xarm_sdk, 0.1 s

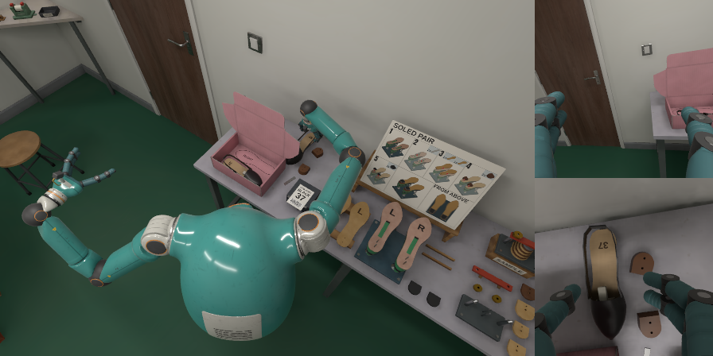R 653 -282 141, 23 -17 -96, -63 -78 -2, 71, tips 0 -58 145, 12 30 146, -12 30 146. L 271 535 396, 93 -37 -7, -38 -90 -22, 126, tips 0 75 145, 12 -74 147, -12 -74 147. Base. Camera -302 -128 1213, 54 4 -84, 5 -100 -2
right.set_servo_cartesian([653.4, -281.9, 141.0, -179.0, -16.7, -39.0])
right.set_gripper_position(478)
right.move_thumb(0.0, -58.1, 145.5)
right.move_index(11.5, 29.6, 146.5)
right.move_middle(-11.5, 30.2, 146.5)
left.set_servo_cartesian([270.6, 534.6, 396.4, -107.8, -76.5, -94.4])
left.set_gripper_position(850)
left.move_thumb(0.0, 75.2, 145.4)
left.move_index(11.5, -74.1, 146.5)
left.move_middle(-11.5, -74.1, 146.5)
base.move(0.0, 0.0, 0.0)

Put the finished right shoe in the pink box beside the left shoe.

right.set_servo_cartesian([663.2, -273.2, 108.5, -179.0, -16.7, -38.9])
right.set_gripper_position(477)
right.move_thumb(0.0, -58.4, 145.4)
right.move_index(11.5, 29.2, 146.4)
right.move_middle(-11.5, 29.8, 146.4)
left.set_servo_cartesian([271.0, 534.7, 396.1, -107.9, -76.5, -94.3])
base.move(-0.1, -0.1, 0.0)
